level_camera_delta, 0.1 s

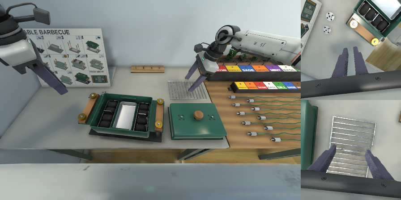R 218 435 420, -26 97 0, 0 0 100, 84. L -311 282 247, 0 100 0, 64 0 -77, 16. Base. Head 0 55. Camera 1295, 0 82 57, 100 0 0

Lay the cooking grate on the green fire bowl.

R499527502500500500503 L501500501 B500500500
